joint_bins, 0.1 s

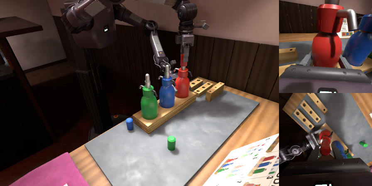R joints 117 7 -137 56 -67 46 -64, 637 -152 284, 0 0 -100, 37 -93 0, 44. L joints 66 6 -121 58 27 -7 -93, 639 -156 102, 62 -75 -23, -77 -64 0, 78. Torso joints 784. Base. Camera 714 -959 585, -33 78 -53, 94 34 -8

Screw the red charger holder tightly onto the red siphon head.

128 128 127 128 129 129 87 101 128 128 128 128 128 128 128 145 128 128 128 128
